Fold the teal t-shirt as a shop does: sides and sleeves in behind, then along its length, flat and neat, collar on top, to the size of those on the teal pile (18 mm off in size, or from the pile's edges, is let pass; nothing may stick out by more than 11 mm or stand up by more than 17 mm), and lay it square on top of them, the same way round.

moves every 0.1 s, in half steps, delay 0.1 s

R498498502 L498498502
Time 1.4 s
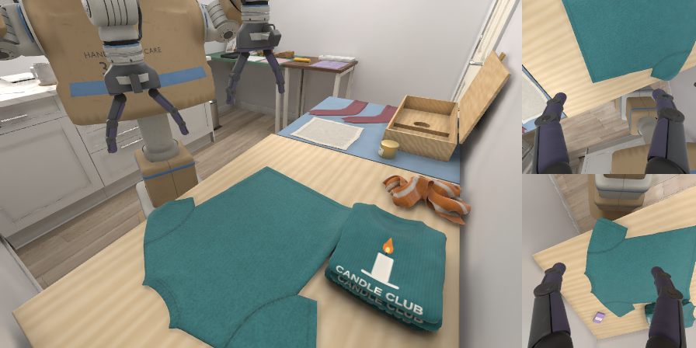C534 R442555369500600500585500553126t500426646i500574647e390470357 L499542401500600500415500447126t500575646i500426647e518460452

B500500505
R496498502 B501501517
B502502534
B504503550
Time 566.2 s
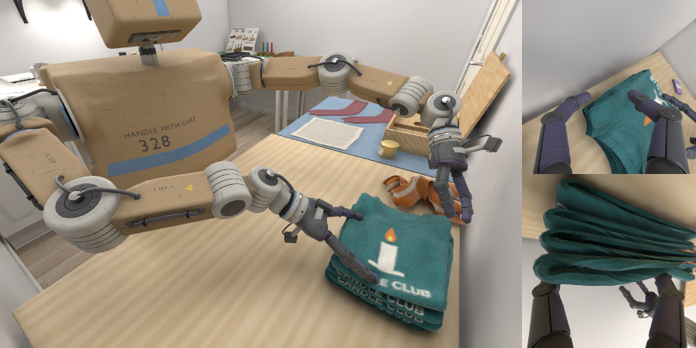C534 R551596330587547485518500598126t500425646i500574646e436562318 L598585337491560421416452473056t500536646i500464646e552538429

Ri500498501 L481496481
L481498481
L481498481
L481500481
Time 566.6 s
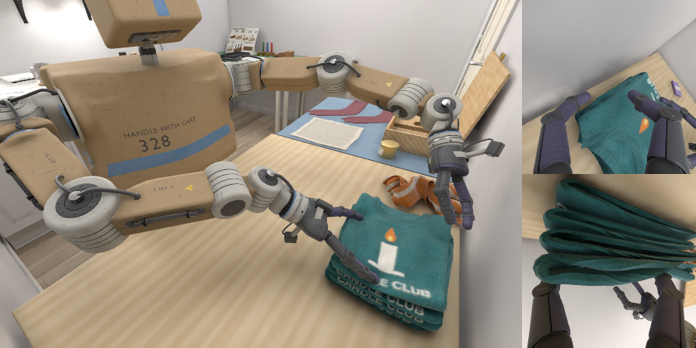C534 R551596330587547485518500598126t500425646i500574646e436562318 L595585332491560421416452473056t500536646i500464646e551538426

L481502483
L479504481
L481504481
Ri500498501 L485504485
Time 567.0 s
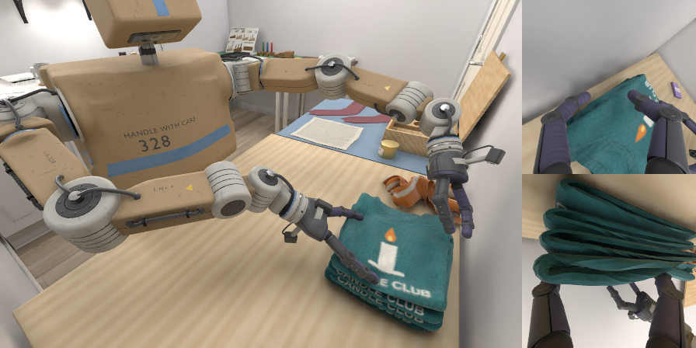C534 R551596330587547485518500598126t500425646i500574646e436562318 L592586328491560421416452473056t500536646i500464646e549539423

L487502489
L490500495
hold
hold
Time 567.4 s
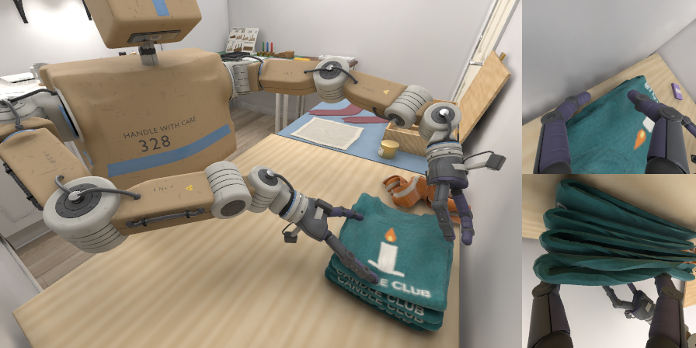C534 R551596330587547485518499598126t500425646i500574647e436562318 L591587326491560421416452473056t500536646i500464646e548540421

Ri500498501 L494496506t500497500i500503500
L497494510t500498500
L501492514t500496499i500507499
L505492518t500499500i500502500
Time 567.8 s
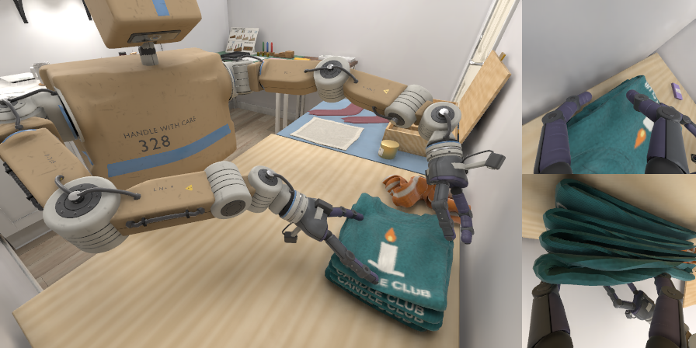C534 R551596330587547485518499598126t500425646i500574647e436562318 L592587327491560421416452473050t500534646i500468646e549540422

L507492522500498500500t500495500i500506500
L508492527500498502500t500499500i500501500
L508492527500496504500t500496499i500507499
L508492527498496506500t500501501i500498501
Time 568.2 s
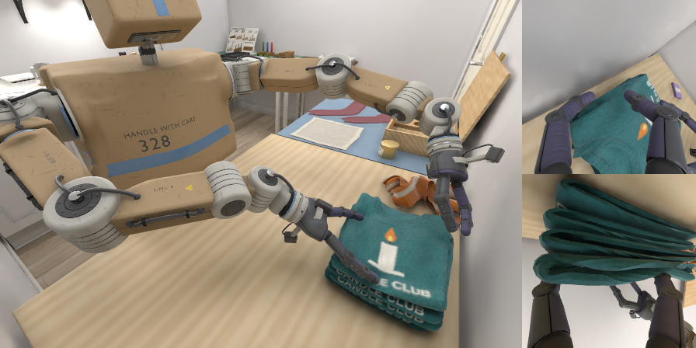C534 R551596330587547485518499598126t500425646i500574647e436562318 L595586332492560421418451472042t500530645i500472646e551538426

L509492525497494510500t500501501i500497501
Ri500499501 L508494527497494510500
L507496524497494510500
L506494526497492510500
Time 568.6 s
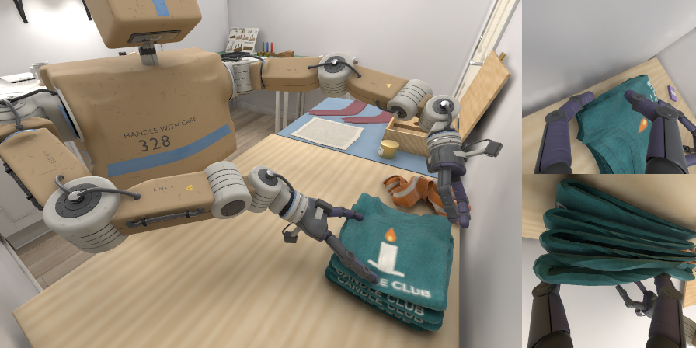C534 R551596330587547485518499598126t500425646i500574647e436562318 L598585337491558419422445469046t500531646i500469647e553539430

L507496524499492512500
L507496524497494510500
L507500524497494510500
Ri500498500 L508500527497492510500
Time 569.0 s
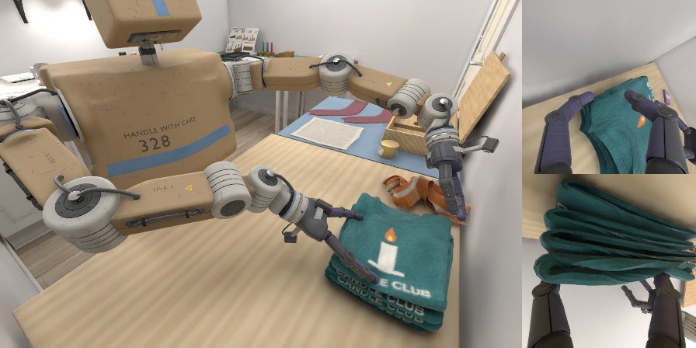C534 R551596330587547485518499598126t500425646i500574647e436562318 L600585341491556418429439466046t500531646i500469647e554539434

L508500527497492512500
L507500524497492512500
L505502522497494510500
L499504520497494510500
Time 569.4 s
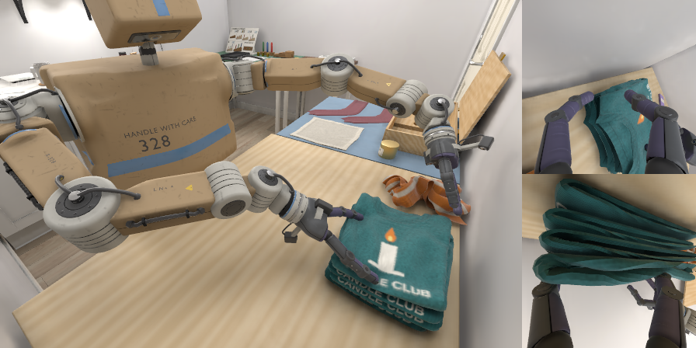C534 R551596330587547485518499598126t500425646i500574647e436562318 L603586346491554416436432464046t500531646i500469647e556540438

L493504516497494510500
L489504513497492510500
L487506511499492510500
L485510509499494510500
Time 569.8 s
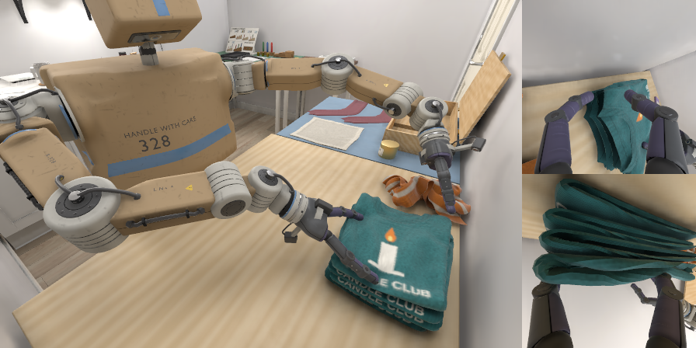C534 R551596330587547485518500598126t500425646i500574647e436562318 L602588349492552415443427462046t500531646i500469647e557541443

L484510507498496508500
Ri500499501 L482510505498496506500
L486504503
L490502501
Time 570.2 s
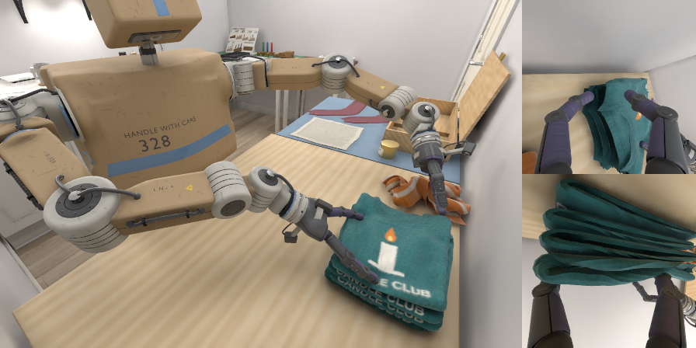C534 R551596330587547485518500598126t500425646i500574647e436562318 L600591350492550414448424461046t500531646i500469647e558541447

hold
hold
L496496502
Ri500498500
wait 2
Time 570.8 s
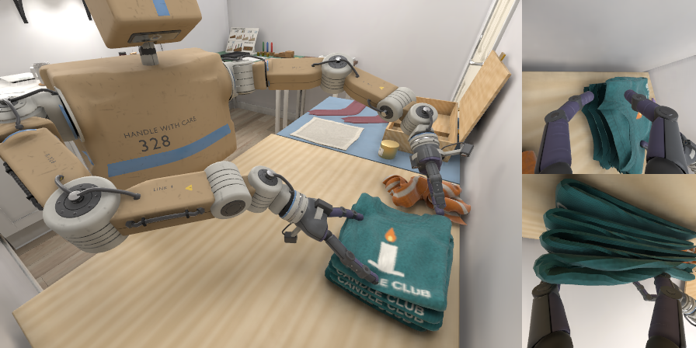C534 R551596330587547485518499598126t500425646i500574646e436562318 L599591350492550414448424461046t500531646i500469647e558541447

L494496500
L492498498
L492498496
L490500491
L491500489500500502500
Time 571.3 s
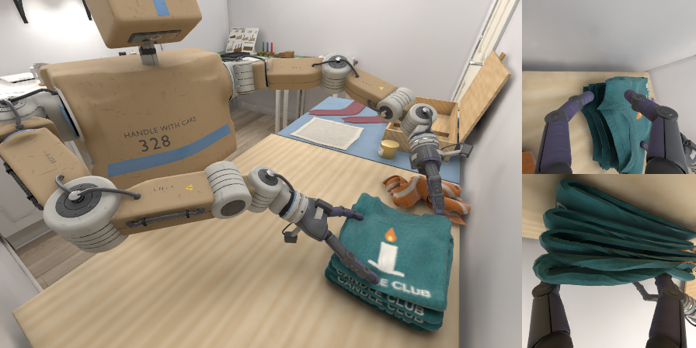C534 R551596330587547485518500598126t500425646i500574646e436562318 L599592349492550414448424461046t500531646i500469647e558541447

L489500489
L489498491
Ri500498501 L489498491
L490498491
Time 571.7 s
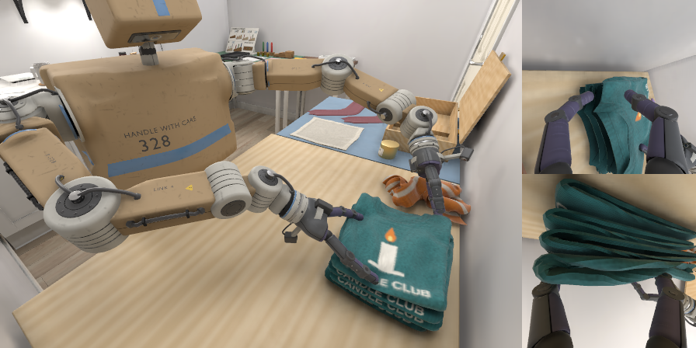C534 R551596330587547485518500598126t500425646i500574646e436562318 L597592347491550414448424461046t500531646i500469647e557542445

L490498491
L489496491
L489496491
Ri500498501 L489494491
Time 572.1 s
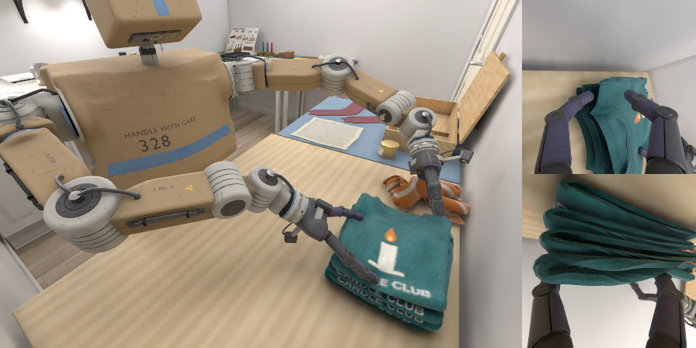C534 R551596330587547485518500598126t500425646i500574646e436562318 L596592345491550414448424461046t500531646i500469647e557542444

L490494491
L490494493
L490494495500502500500
L492492498
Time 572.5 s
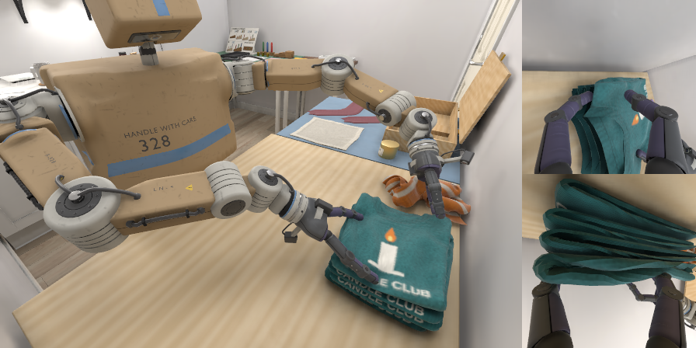C534 R551596330587547485518500598126t500425646i500574647e436562318 L595592343491550414448424461046t500531646i500469647e557541443

L494490498
L496488500
Ri500498501 L496486500
L496484500
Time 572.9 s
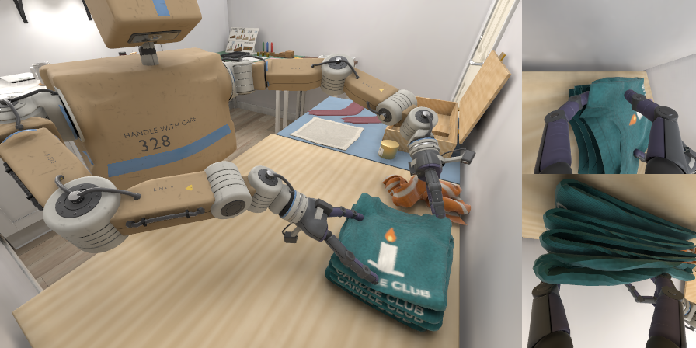C534 R551596330587547485518499598126t500425646i500574647e436562318 L594591342490550414448424461046t500531646i500469647e557541443

L494482500
L496486500
L496490502
L496492502
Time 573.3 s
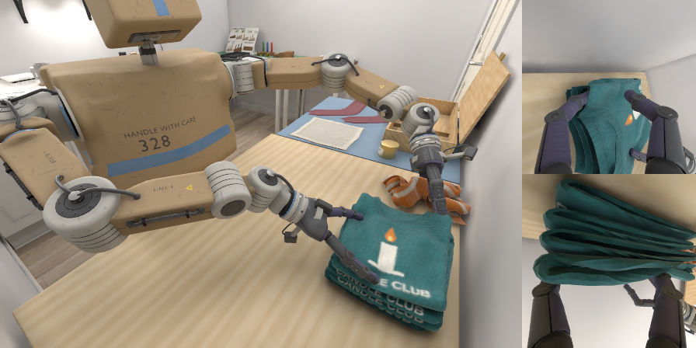C534 R551596330587547485518499598126t500425646i500574647e436562318 L594588342490550414448424461046t500531646i500469647e557539443

hold
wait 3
L496496500
L498496500
L498496500
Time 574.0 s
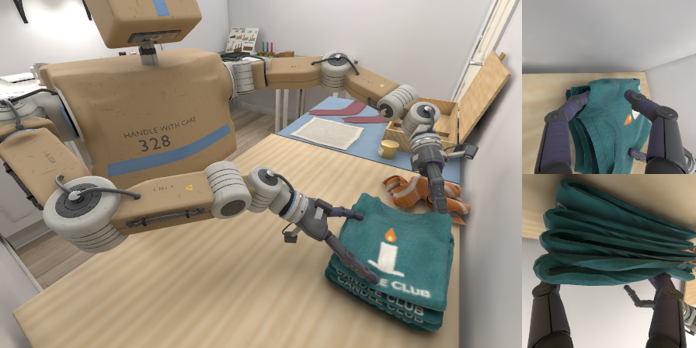C534 R551596330587547485518499598126t500425646i500574647e436562318 L594588342490550414448424461046t500531646i500469647e557539443

hold
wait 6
L494496500
L494496498
L492496496
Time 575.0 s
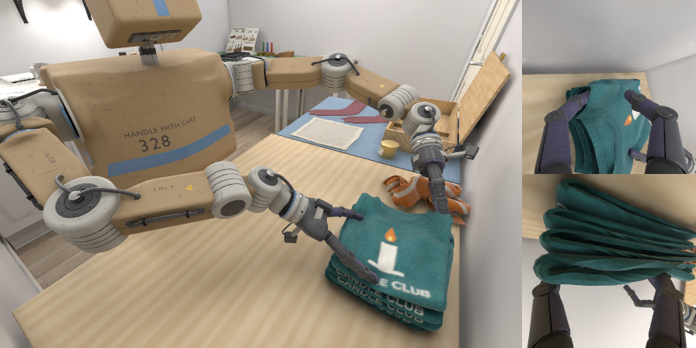C534 R551596330587547485518499598126t500425646i500574647e436562318 L594588342490550414448424461046t500531646i500469647e557539443

L490498493
L488498493500498498500
L488498493
L490496495
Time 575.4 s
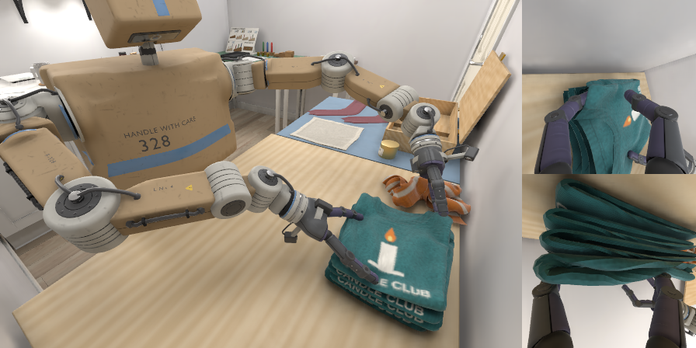C534 R551596330587547485518499598126t500425646i500574647e436562318 L593588340491550414448424461046t500531646i500469647e557539443

L490498495
L490498495
L490502495
L490504497
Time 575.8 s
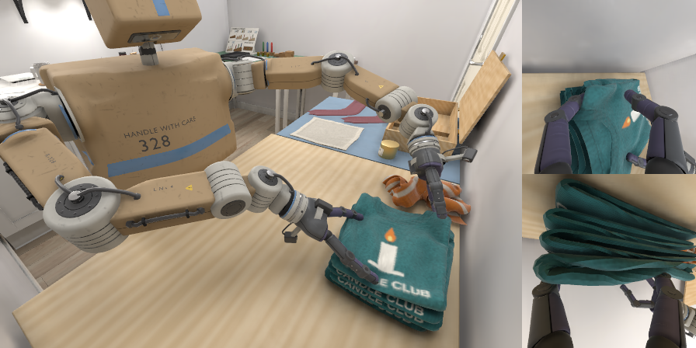C534 R551596330587547485518499598126t500425646i500574647e436562318 L592588339491550414448424461046t500531646i500469647e557539442

L492504498
L494504500
L494506500
L494506500
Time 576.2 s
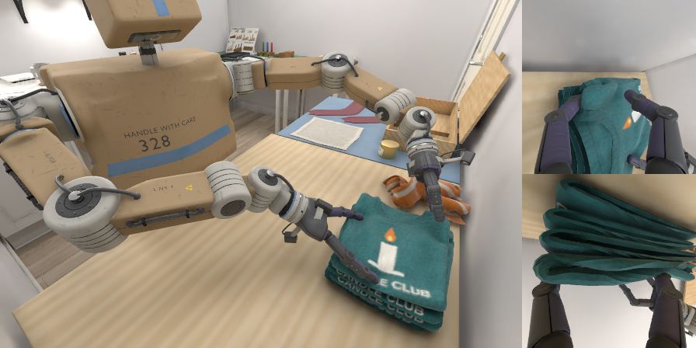C534 R551596330587547485518499598126t500425646i500574647e436562318 L591590339492550414448424461046t500531646i500469647e557540442

L494504500
hold
hold
L496498502
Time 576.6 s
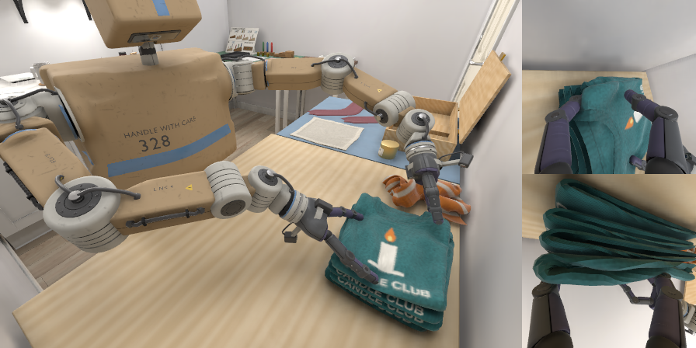C534 R551596330587547485518499598126t500425646i500574647e436562318 L591591339492550414448424461045t500531646i500470646e557540442

hold
Li500497500
hold
Li500496501
Li500496501
hold
Li500495501
Ri500499500
L494498502
L494498504
L492496504i500495501
L492498504
L492498506
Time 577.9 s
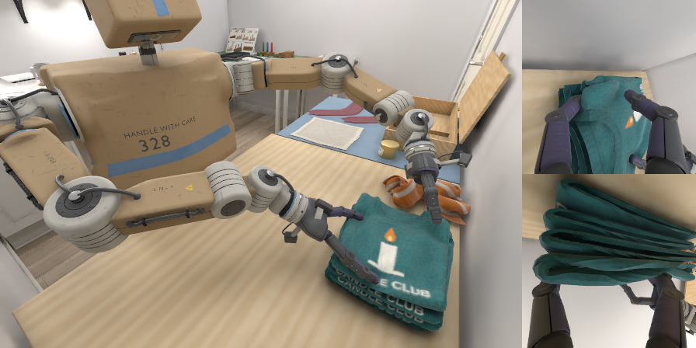C534 R551596330587547485518499598126t500425646i500574646e436562318 L590591339491550414448424461046t500531646i500469647e557540443

Ri500498501 L492498506i500495500
L492498506
L492498506
L492498506
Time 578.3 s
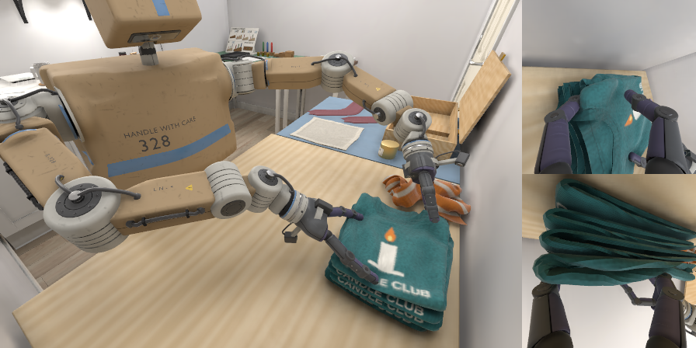C534 R551596330587547485518500598126t500425646i500574646e436562318 L589591340492550414448424461046t500531646i500469646e557539444

L492496504
L492496504i500496501
L492498506i500497501
L492498506
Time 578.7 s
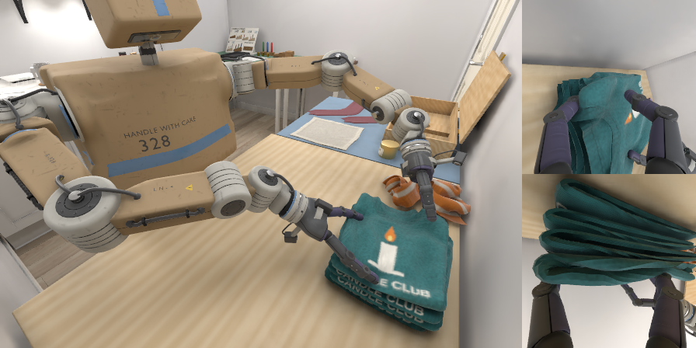C534 R551596330587547485518499598126t500425646i500574646e436562318 L588591340492550414448424461047t500531646i500467647e557539446

L492498506
L492498504i500498500
L492498504
L492498504
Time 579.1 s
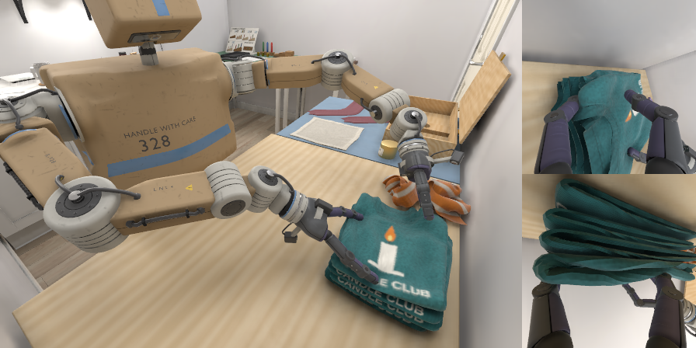C534 R551596330587547485518500598126t500425646i500574646e436562318 L588591341492550414448424461047t500531646i500468647e557538447

L492496506
L492496506
L492498504
L492498504i500499501
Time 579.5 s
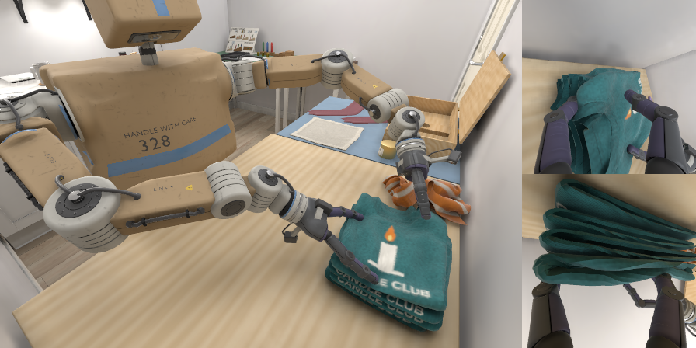C534 R551596330587547485518500598126t500425646i500574646e436562318 L586591342492550414448424461047t500531646i500468647e558538448

L492496504
L492496504i500499500
L492498504i500499500
L492498506
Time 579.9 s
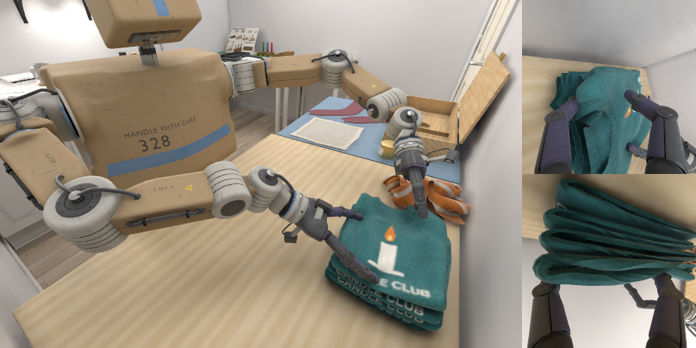C534 R551596330587547485518500598126t500425646i500574646e436562318 L585591343492550414448424461046t500531646i500469647e558538449

L492496506
L492496504i500499500
L492498504
L492498504
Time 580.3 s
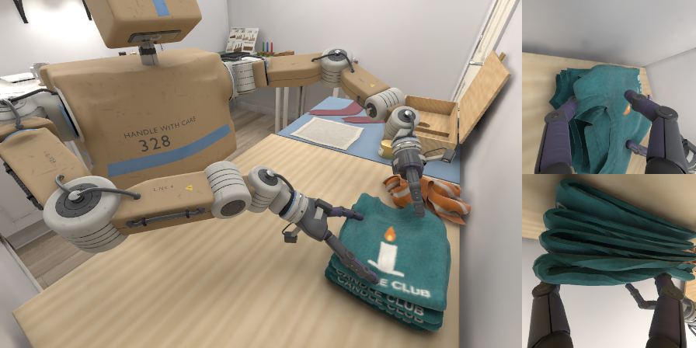C534 R551596330587547485518500598126t500425646i500574646e436562318 L584591343492550414448424461046t500531646i500469647e558538450

Ri500498501 L492498504
L492498504
L492498504
L494498504
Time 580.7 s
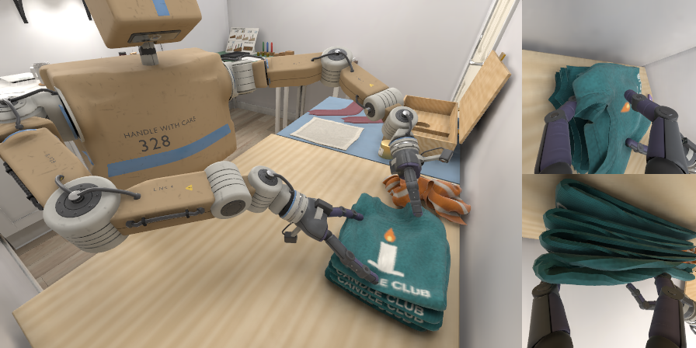C534 R551596330587547485518500598126t500425646i500574647e436562318 L584591344492550414448424461046t500531646i500469647e558537451

L494498504
L494496504i500499500
hold
L496498502
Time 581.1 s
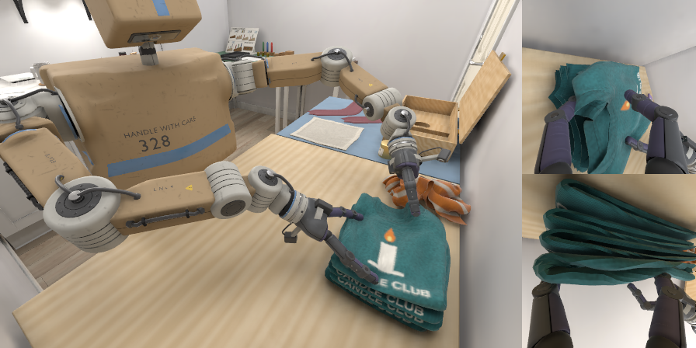C534 R551596330587547485518500598126t500425646i500574647e436562318 L583591345491550414448424461046t500531646i500469647e558537452

hold
Ri500499501
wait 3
Ri500498501 L498494502t500498499i500503499
L500492504500502502500t500495499i500506499
L500492504i500507499
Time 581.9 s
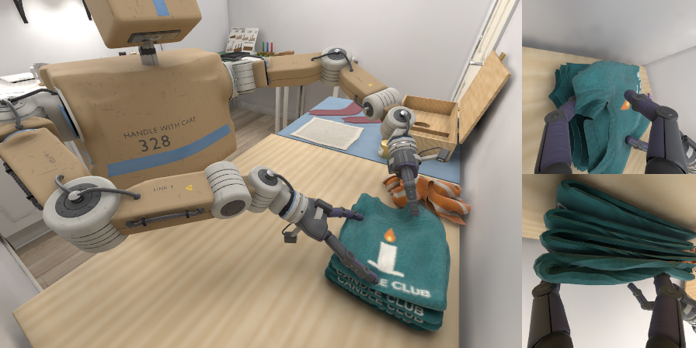C534 R551596330587547485518500598126t500425646i500574647e436562318 L583591345491551414448424461043t500530646i500470646e558537452

Ri500498500 L500492502
L500492502t500497501i500502501
L500490504t500498500i500502500
L500492504t500497501i500502501
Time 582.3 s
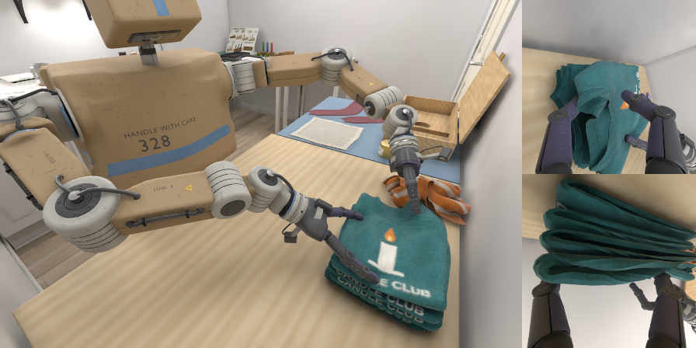C534 R551596330587547485518499598126t500425646i500574647e436562318 L584590345490550414448424461034t500526646i500476646e558537452

L500492502t500498500i500503500
L502492502t500496499i500506499
L502492504t500495500i500505500
L502492504
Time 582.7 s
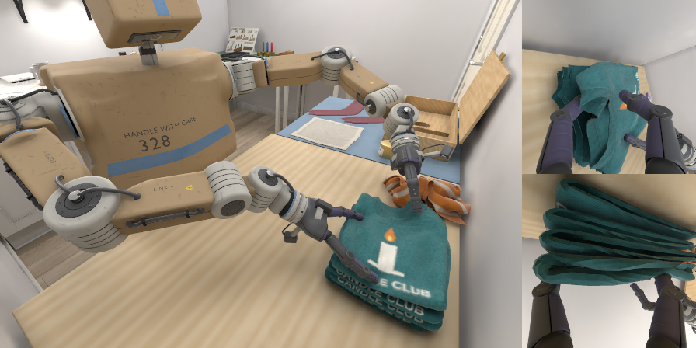C534 R551596330587547485518500598126t500425646i500574646e436562318 L584589346490550414448424461026t500522645i500480646e558537453

L502492504t500497501i500503501
L502494504t500499500i500502500
L502496504t500496498i500506498
L502498504t500498499i500502499
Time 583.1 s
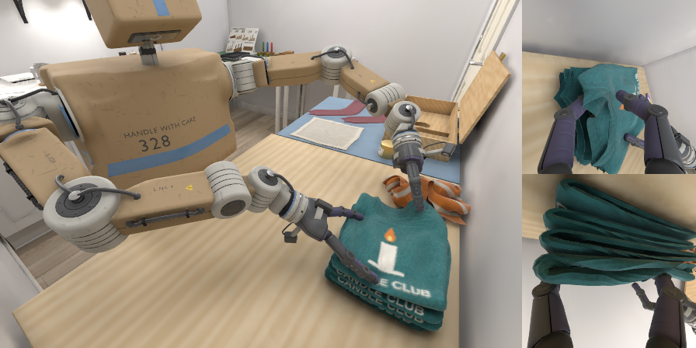C534 R551596330587547485518500598126t500425646i500574646e436562318 L586589347490550414448424461019t500518646i500483646e558536453

L502500504t500496499i500505498
Ri500499501 L502502504t500498501i500502501
L502500504t500498501
L500498502t500497501i500502501
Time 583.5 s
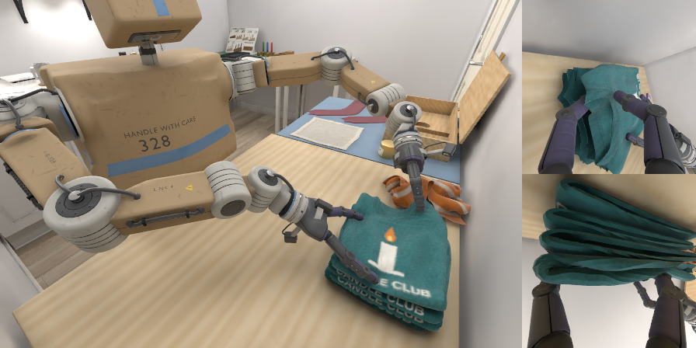C534 R551596330587547485518500598126t500425646i500574647e436562318 L587590348490550414448424461011t500514645i500487646e558537453

Lt500496500i500504500
Lt500495500i500504500
Lt500495500i500504500
Ri500498500 Lt500496500i500504500
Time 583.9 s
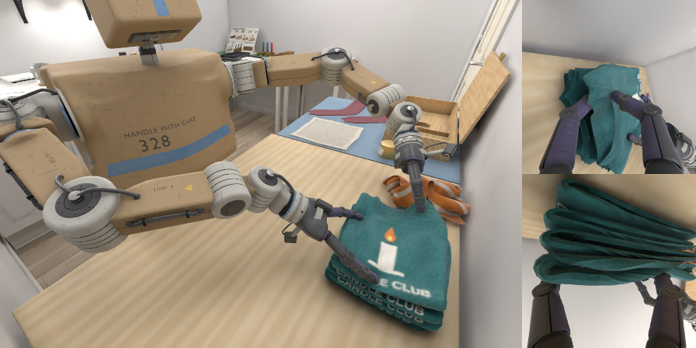C534 R551596330587547485518499598126t500425646i500574647e436562318 L587590348490550414448424461003t500510646i500490646e558537453

Lt500495500i500505500
Lt500494500
Lt500493499i500506499
Lt500495498i500506498
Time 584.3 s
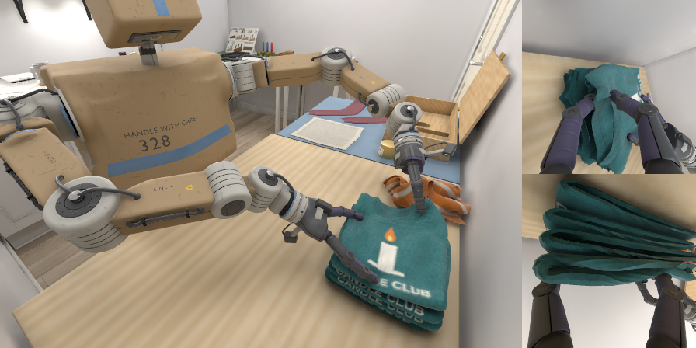C534 R551596330587547485518500598126t500425646i500574646e436562318 L587590348490550414448424461000t500508648i500491648e558537453

Lt500492496i500512495
Ri500498501
hold
L498494500
L500490498
L500488496
Ri500498501 L500490496
L502492496
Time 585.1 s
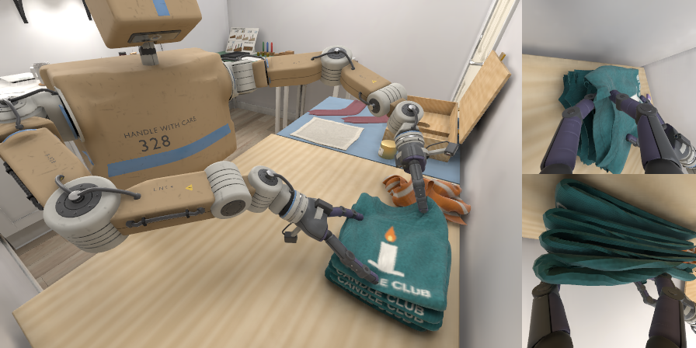C534 R551596330587547485518500598126t500425646i500574646e436562318 L587588347490550414448424461000t500508648i500491648e558537452

L502494496
L502494496
L502496496
L502496496
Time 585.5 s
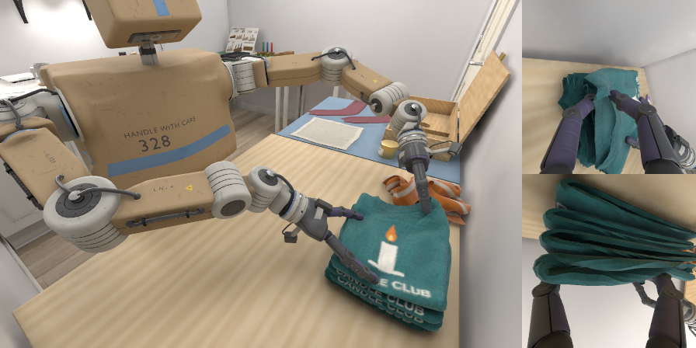C534 R551596330587547485518499598126t500425646i500574647e436562318 L589588346490550414448424461000t500508648i500491648e558537450

Ri500498501 L502496496
L502496494
L504498494
L504498494
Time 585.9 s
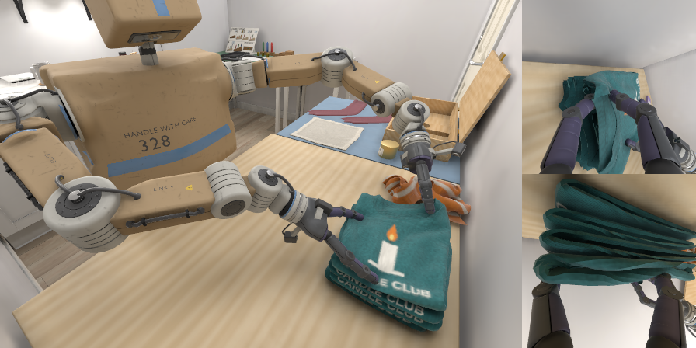C534 R551596330587547485518499598126t500425646i500574647e436562318 L590588345490550414448424461000t500508648i500491648e558537448

L504496496
L502496496
L502496496
hold
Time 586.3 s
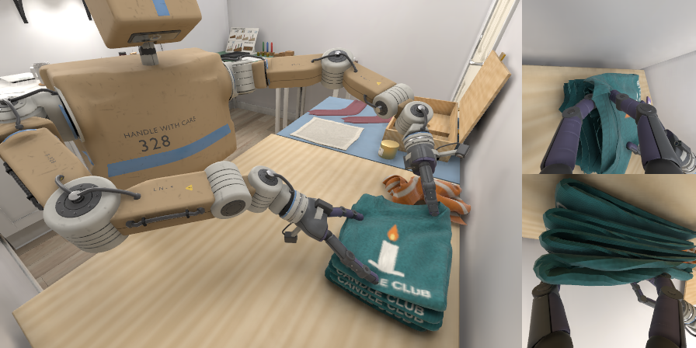C534 R551596330587547485518499598126t500425646i500574647e436562318 L591588344490550414448424461000t500508648i500491648e557538447

L500496498
hold
hold
L496496502
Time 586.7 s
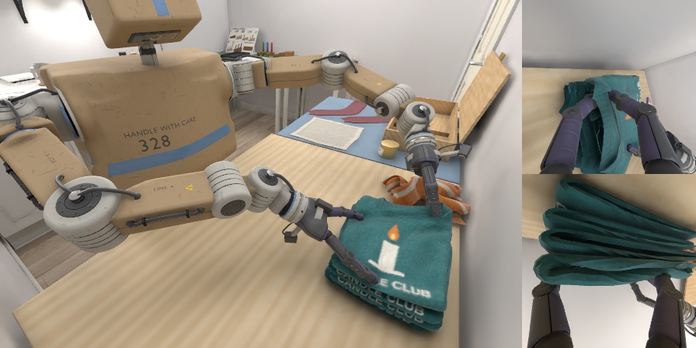C534 R551596330587547485518499598126t500425646i500574647e436562318 L592588343490550414448424461000t500507648i500491648e557538446

hold
Ri500499501
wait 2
L496498502
Ri500499500 L496500502
L496502502
L496504502
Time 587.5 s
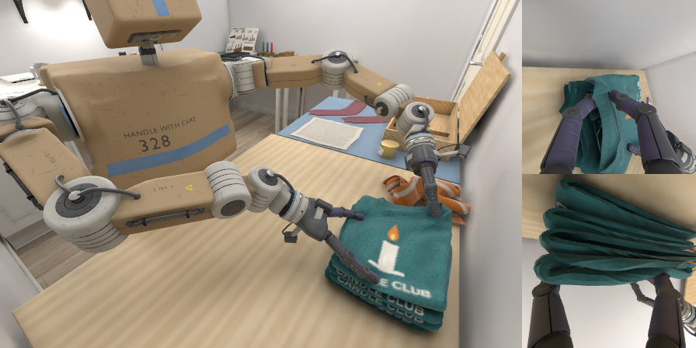C534 R551596330587547485518499598126t500425646i500574647e436562318 L591589344490550414448424461000t500507648i500491648e557539446

Ri500499500 L496504502
L496504502
L494504502
L494504504
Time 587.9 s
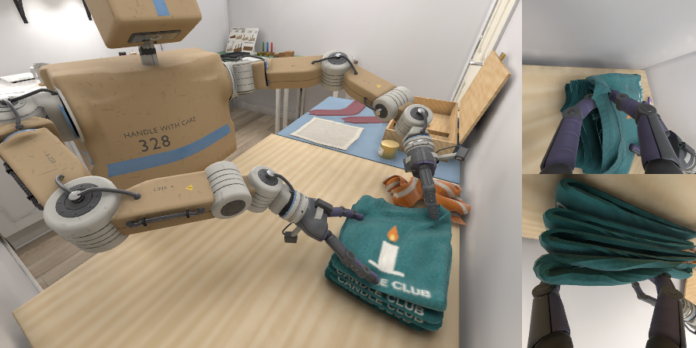C534 R551596330587547485518499598126t500425646i500574647e436562318 L591590344490550414448424461000t500507648i500491648e558539447

L494504504
L494504504
L494504504
L494504504
